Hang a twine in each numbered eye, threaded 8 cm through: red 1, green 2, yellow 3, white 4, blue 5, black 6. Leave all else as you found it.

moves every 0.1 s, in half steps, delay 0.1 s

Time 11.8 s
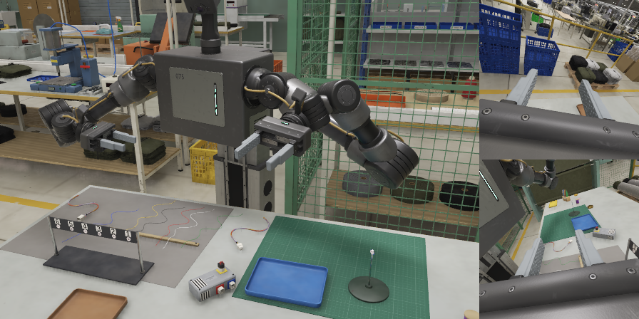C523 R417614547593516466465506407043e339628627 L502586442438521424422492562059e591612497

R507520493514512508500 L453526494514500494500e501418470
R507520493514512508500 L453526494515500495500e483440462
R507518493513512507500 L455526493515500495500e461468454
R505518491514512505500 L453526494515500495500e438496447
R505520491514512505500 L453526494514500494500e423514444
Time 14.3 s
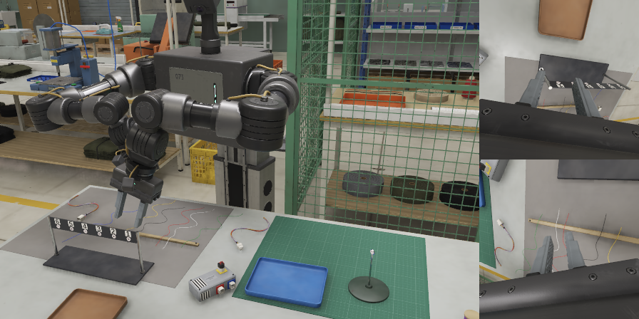C523 R430656534528591470404529501020e351594570 L427639479468595503411469533044e509574465

R514536494529524513500e561456439 L484514523513500495500e476496505
R514534494529524513500e564458444 L492506512e489498503
R513534495529524513500e564464450 Le496500502
R513534495529524513500e565470454
R513530495527522512500e563474460 Le500500500
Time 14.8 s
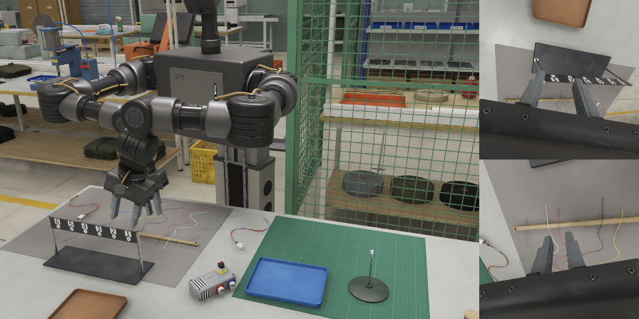C523 R433665533512599490405514527020e367583555 L424641483471595510410469530044e504573466

R510526495523520511500e557474466
R508522497520516508500e547476473
R507516498514512505500
R504510498510508504500
R503506500 L499500501
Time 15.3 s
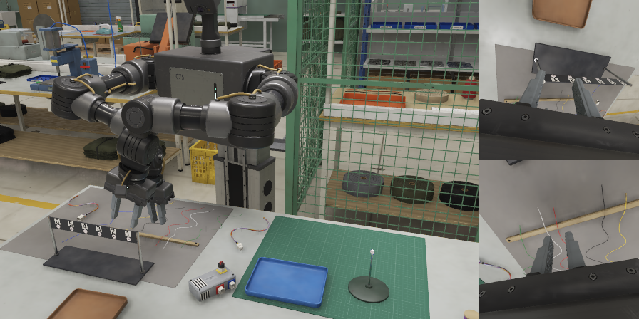C523 R435671532504600507409501542020e380578548 L424641483471595510410469530044e504573466

hold
hold
R500502500499500501492 L501502501
R504518504494500503500 L503512511e504494498
R509536508490500505500 L508524521e503492500
R509544511489500503500 L509528522500502500500e504500498
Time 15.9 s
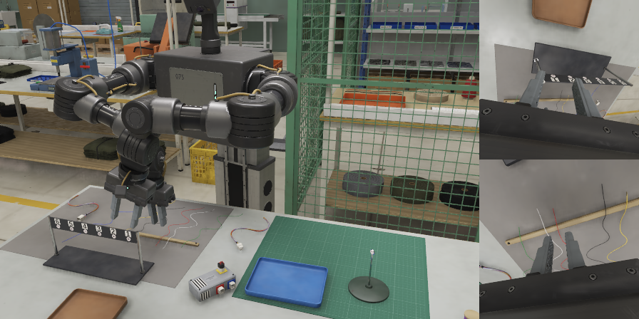C523 R436673532503600507410500543020e382579547 L424642484471595510410469530044e504573466

R507542510490500505500 L509524520
R503534506 L503514511
R501526501
R500520500
R500516500497500500500
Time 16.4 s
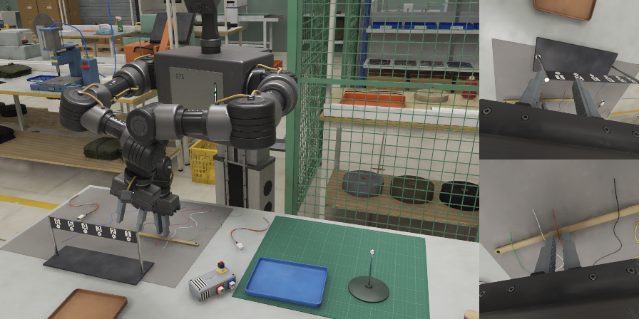C523 R437682534500600501410500543012e384587546 L426647488471595510410469531044e504574466

R500510500 L501500501
hold
hold
R501504501
hold
hold
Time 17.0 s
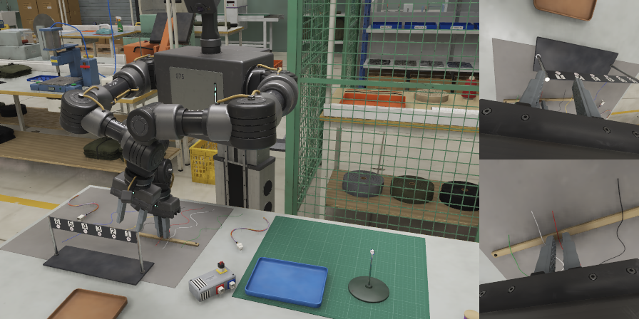C523 R437684534500600499410500543012e385588546 L426647488471595510410469531044e504574466

R501502501
R501502501501500499488
hold
hold
hold
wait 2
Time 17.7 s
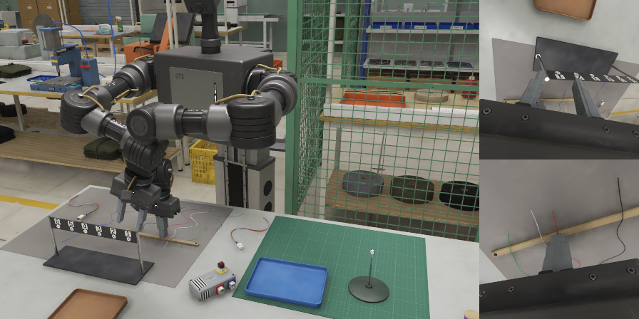C523 R437684534500600500410500543000e384588546 L426647488471595510410469531044e504574466

R500496500
R500488500
R499472499
R499456499
R498446493494500500500
R497444486484500499500
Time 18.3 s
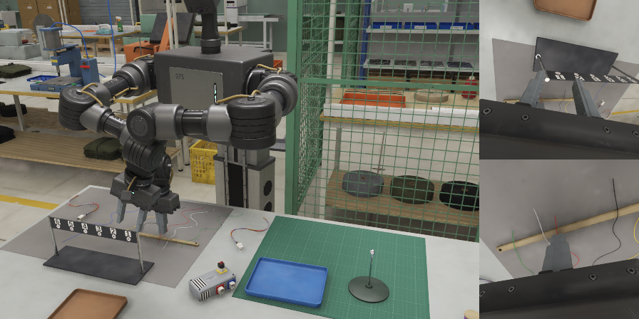C523 R437679534500600500410501543000e384584546 L426647488471595510410469531044e504574466

R494448480479500496500
R491456478476500496500
R492466479480500498500
R495474482483500498500
R500484489489500497500
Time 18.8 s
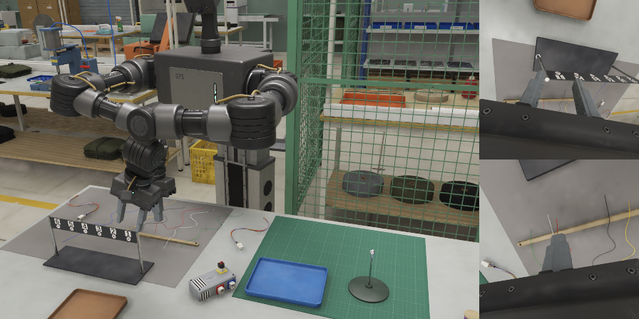C523 R436667529502599484410509542000e379576548 L426647488471595510410469531044e504574466

hold
R499498499
hold
hold
hold
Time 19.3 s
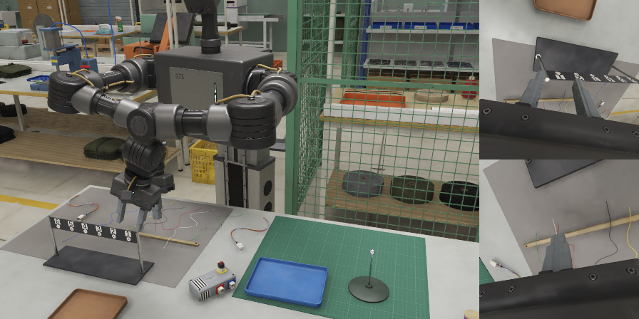C523 R435665527503598479410512542000e378574549 L426647488471595510410469531044e504574466

R498498496494496500500
R495496490487492499500
R494496486482488499500
R491496483479484496500
R492494479474482495500e461512521
R489492476470480494500e450516530
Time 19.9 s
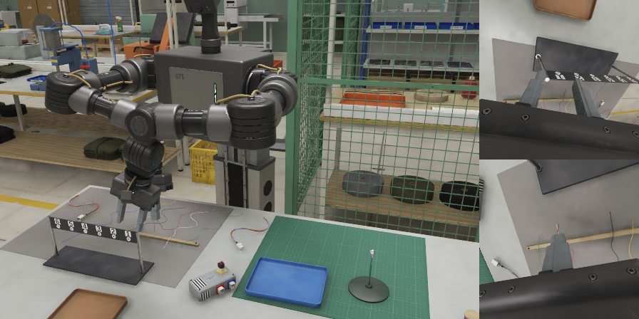C523 R434664525506595468407517533000e374576551 L426647488471595510410469531044e504574466

R491490475467478494500e442532538
R489490476467478494500e435546549
R491488475467480494500
R491490475467480494500
R491490475467478494500
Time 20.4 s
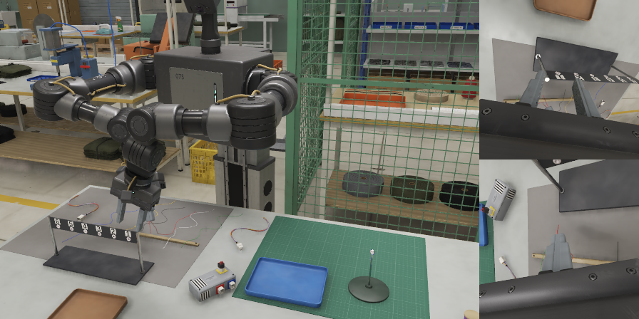C523 R432662519519583447404528509000e360584561 L426647488471595510410469531044e504574466

R489488476467478494500
R490488479470480494500
R490490482474484495500
R494494480482488496500
R494500478486492498500
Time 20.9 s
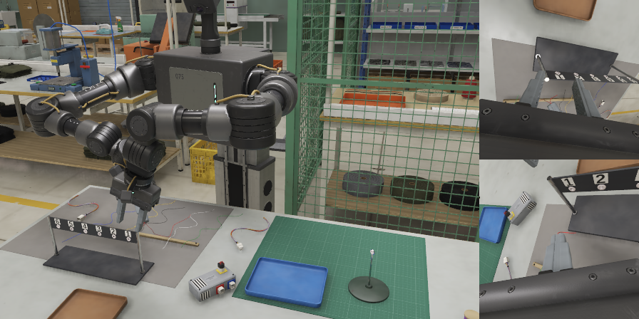C523 R429660513532566432406531486000e345601580 L426647488471595510410469531044e504574466

R495502476
R494504480
R497502489
hold
hold
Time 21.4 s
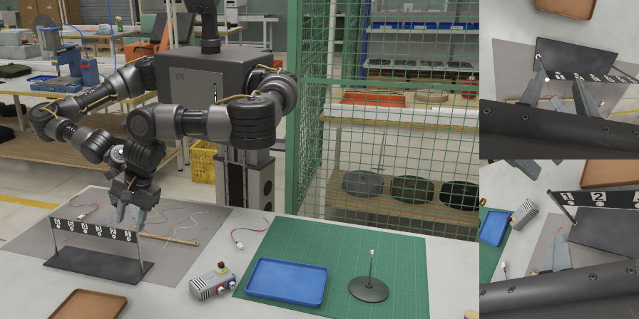C523 R428660508535562430407531480000e344606584 L426647488471595510410469531044e504574466

hold
hold
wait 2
R500500500
R500498500499502501500
R499496499496506502500
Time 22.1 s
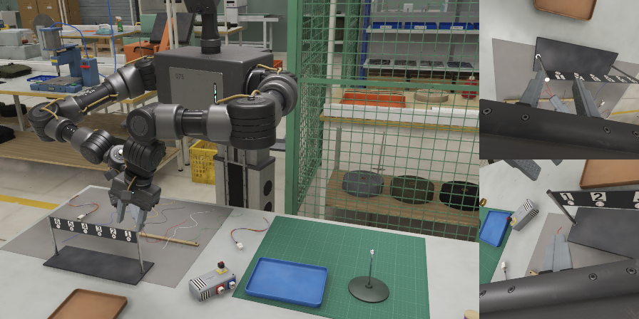C523 R428660508535562430407531480000e344606584 L426647488471595510410469531044e504574466

R499494499492512503500
R498492496489516506500
R498490496486518509500
R497486494482522510500
R497486494480524509500e522562512
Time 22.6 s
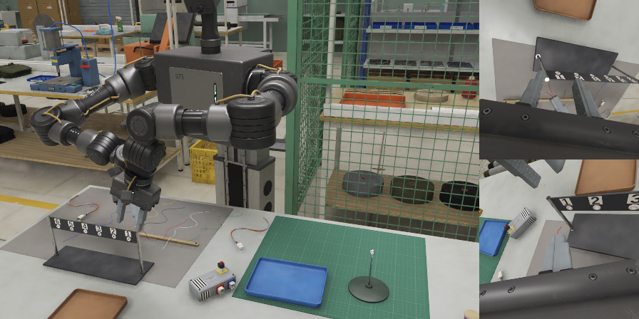C523 R427658507525557422404526488000e346611584 L426647488471595510410469531044e504574466

R498486496482522508500e530582520
R501484496485520508500e542598526
R500486497487516507500e554600521
R493492499492514506500e557580510
R491498497493510504500
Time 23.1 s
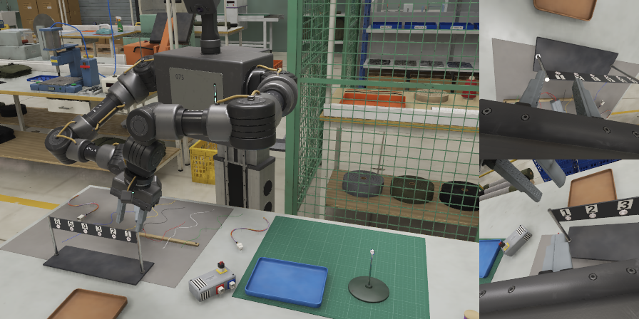C523 R428655507507547412402519502000e354630588 L426647488471595510410469531044e504574466

R491500495494508503500
hold
hold
hold
hold
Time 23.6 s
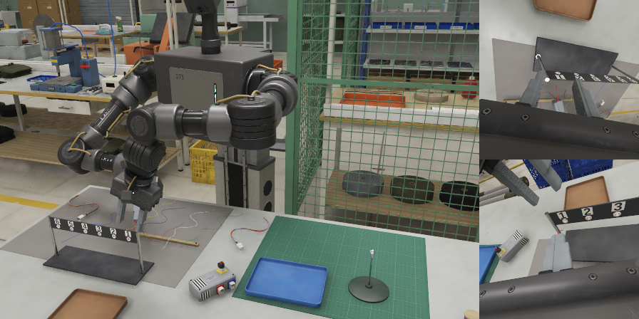C523 R426655506502545411402517506000e362638587 L426647488471595510410469531044e504574466

hold
hold
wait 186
R501496499496502502500
R501496496492504503500
R503496494486506506500
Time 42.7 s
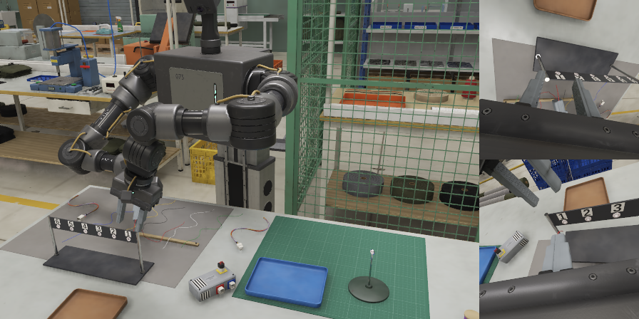C523 R426655506501544410402516507000e363639587 L426647488471595510410469531044e504574466

R500496492483508506500e563556512
R500496492483510506500e552540503
R497498492485510508500e535514486
Re516496480
R498500496496502502500
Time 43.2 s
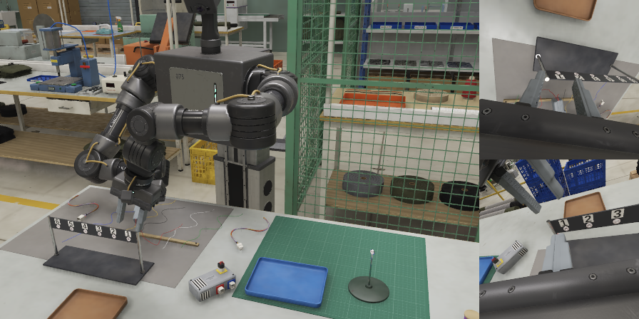C523 R427654504494532406401513511000e374648586 L426647488471595510410469531044e504574466

R500500497497502500500
R499500499496502502500
hold
R500500500
hold
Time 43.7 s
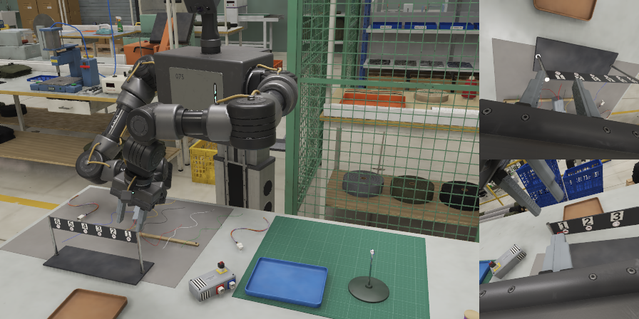C523 R426654504492529405401512512000e375648586 L426647488471595510410469531044e504574466

hold
hold
hold
hold
hold
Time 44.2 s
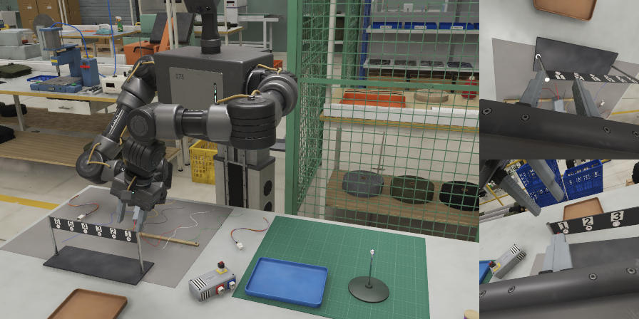C523 R426654504492529405401512512000e375648585 L426647488471595510410469531044e504574466

hold
hold
hold
hold
hold
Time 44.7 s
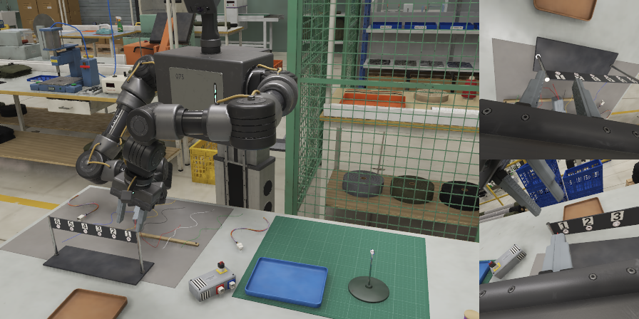C523 R426654504492529405401512512000e375648585 L426647488471595510410469531044e504574466

hold
hold
hold
hold
hold
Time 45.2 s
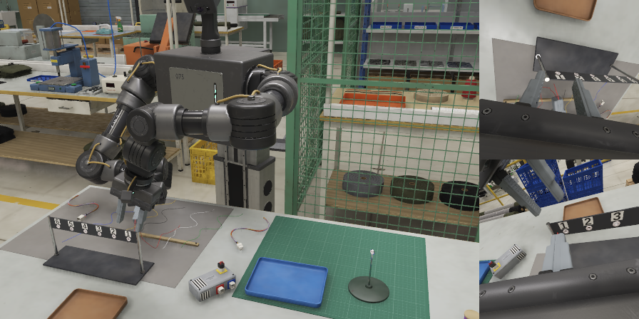C523 R426654504492529405401512512000e375648585 L426647488471595510410469531044e504574466

hold
hold
hold
hold
hold
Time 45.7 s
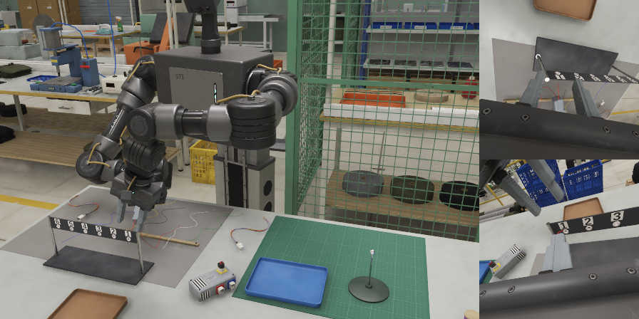C523 R426654504492529405401512512000e375648585 L426647488471595510410469531044e504574466

hold
hold
hold
hold
hold
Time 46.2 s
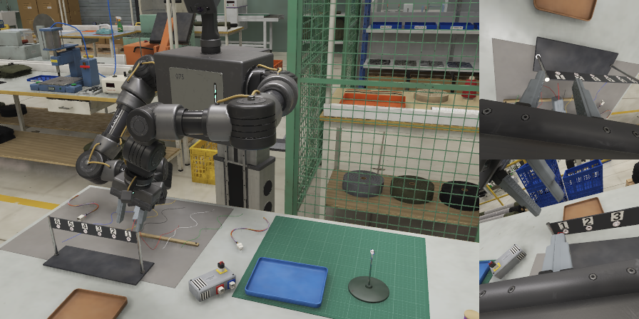C523 R426654504492529405401512512000e375648585 L426647488471595510410469531044e504574466

hold
hold
hold
hold
hold
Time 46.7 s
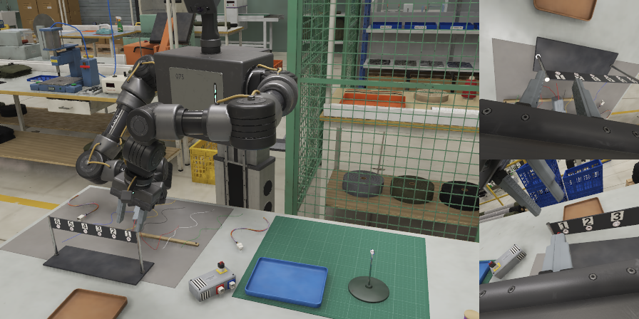C523 R426654504492529405401512512000e375648585 L426647488471595510410469531044e504574466

hold
hold
hold
hold
hold
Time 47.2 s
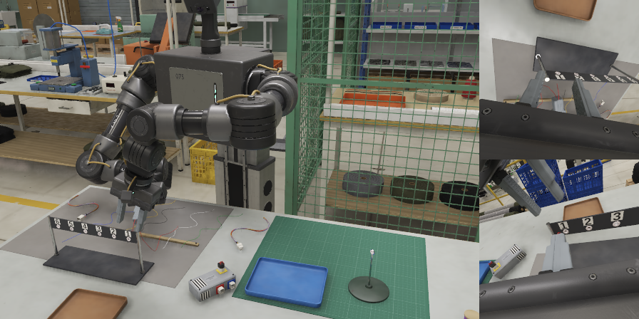C523 R426654504492529405401512512000e375648585 L426647488471595510410469531044e504574466

hold
hold
hold
hold
hold
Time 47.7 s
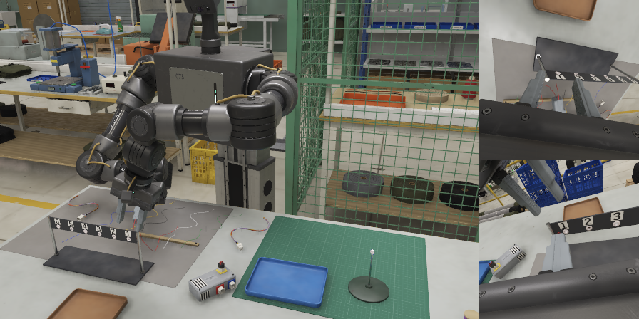C523 R426654504492529405401512512000e375648585 L426647488471595510410469531044e504574466

hold
hold
hold
hold
hold
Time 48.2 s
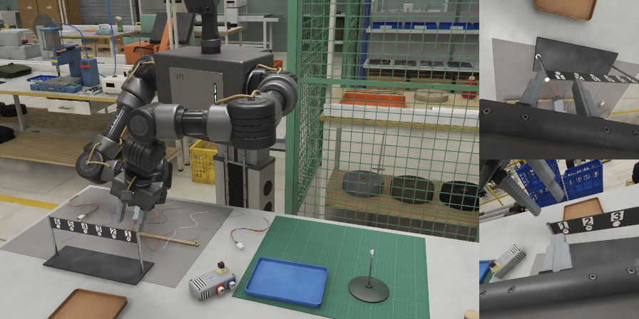C523 R426654504492529405401512512000e375648585 L426647488471595510410469531044e504574466

hold
hold
hold
hold
hold
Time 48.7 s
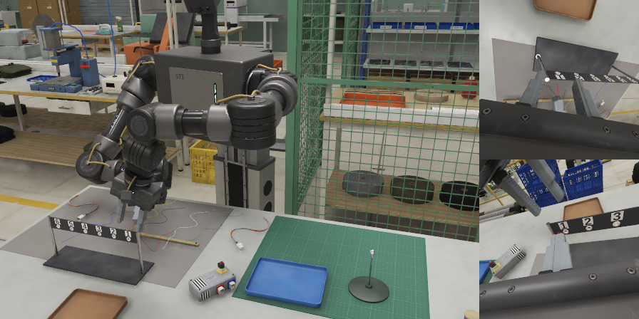C523 R426654504492529405401512512000e375648585 L426647488471595510410469531044e504574466

hold
hold
hold
hold
hold
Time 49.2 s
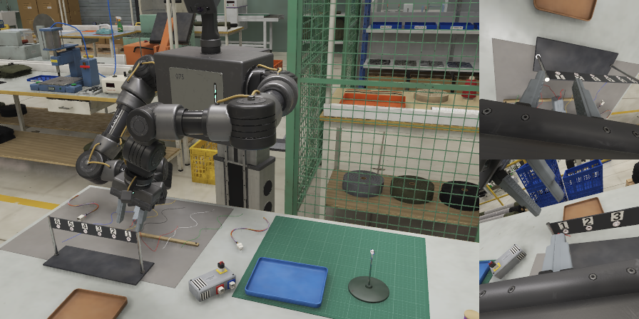C523 R426654504492529405401512512000e375648585 L426647488471595510410469531044e504574466

hold
hold
hold
hold
hold
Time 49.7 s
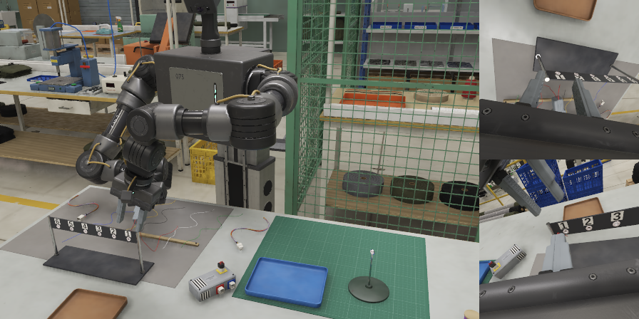C523 R426654504492529405401512512000e375648585 L426647488471595510410469531044e504574466

hold
hold
hold
hold
hold
